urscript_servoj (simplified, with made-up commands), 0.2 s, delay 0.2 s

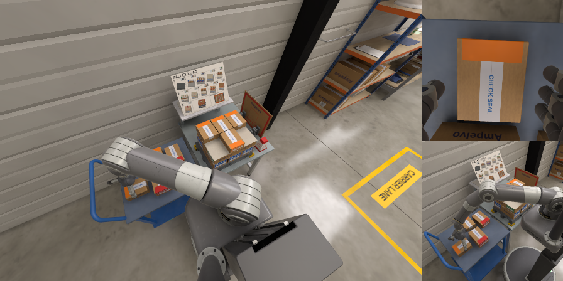R joints -49 74 -6 73 18 33 15, 502 498 98, 0 17 -98, 100 2 0, 133, tips 0 -80 176, 30 77 178, 0 77 178, -30 77 178. Torso joints 921. Base. Camera 5 127 1078, 51 -24 -82, -42 -91 0
servoj([-0.8551, 1.2862, -0.0973, 1.2793, 0.3186, 0.5713, 0.2644])
rq_move(32)
set_thumb([0.000, -0.080, 0.176])
set_index([0.030, 0.077, 0.178])
set_middle([0.000, 0.077, 0.178])
set_ring([-0.030, 0.077, 0.178])
set_torso([0.921])
set_base([0.000, 0.000, 0.0000])

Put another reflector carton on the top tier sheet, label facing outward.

servoj([-0.8453, 1.4106, -0.0850, 1.1764, 0.3274, 0.5424, 0.2688])
rq_move(31)
set_base([0.000, 0.000, -0.0001])
